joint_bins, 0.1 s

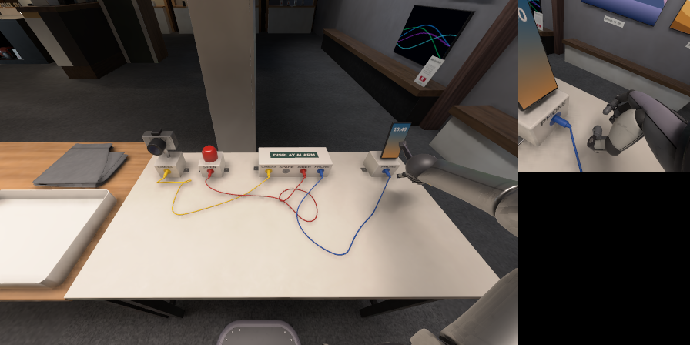R joints 134 57 15 76 69 46 -48, 567 -536 95, 51 -2 -86, -4 -100 0, 15, tips 14 20 91, 14 58 92, 5 37 60, -8 34 53. Torso joints 715. Base. Head 0 46. Camera 131 -2 570, 69 0 -72, 0 -100 0

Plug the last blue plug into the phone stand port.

145 135 119 137 123 134 125 45 128 128 128 128 128 128 128 128 128 128 127 129 128 128 128 128 128 128
